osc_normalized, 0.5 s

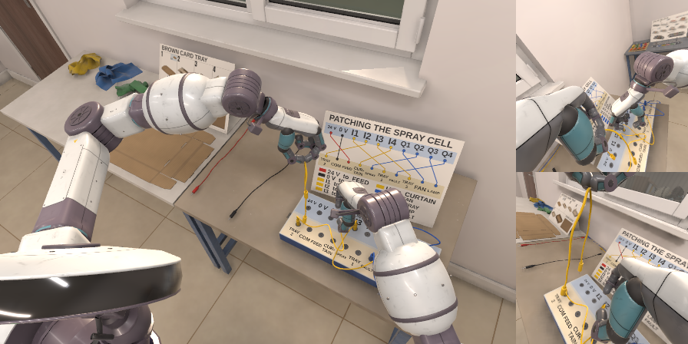R 666 -108 185, -13 21 -97, 87 50 -1, 19, tips 24 30 133, 25 86 135, 8 54 93. L 671 0 369, -14 -16 -98, -74 68 0, 0, tips 24 -50 135, 28 -65 136, 8 -56 79. Base. Camera 165 -299 1084, 46 43 -78, 54 -83 -14

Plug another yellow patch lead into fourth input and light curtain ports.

[0.002, -0.002, 0.001, 0.000, 0.000, 0.000, 0.68, 0.000, 0.000, 0.000, 0.000, 0.000, 0.000, 0.000, 0.000, 0.000, -0.055, -0.130, 0.027, -0.019, 0.024, 0.009, 1.00, -0.006, 0.013, 0.001, 0.000, -0.017, 0.007, 0.000, 0.006, 0.021, 0.000, 0.000, 0.000]
